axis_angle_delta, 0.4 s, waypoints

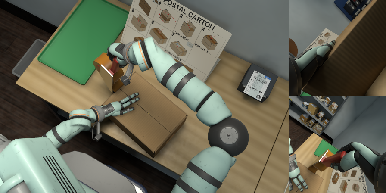R 442 111 367, -1 6 -100, 25 97 6, 17, tips 12 25 104, 18 54 105, 4 55 105. L 393 79 66, 39 -20 -90, -80 41 -44, 25, tips 45 -87 62, 22 -120 81, 3 -129 86. Base. Camera 93 -176 1245, 31 17 -94, 50 -87 1

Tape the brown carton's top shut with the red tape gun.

right position: -0.8 -4.0 0.1; rotation: 0.98 -0.19 -0.01 7.8; gripper: 0.2; thumb: 0.2 2.2 -0.8; index: -0.1 -1.8 -0.7; middle: 0.0 -1.2 -0.5
left position: 0.0 0.2 -0.9; rotation: 0.56 0.83 -0.02 2.2; gripper: 1.0; thumb: -0.2 0.0 0.1; index: 0.0 0.5 0.6; middle: 0.0 1.2 1.1
base: 0.0 0.0 0.0
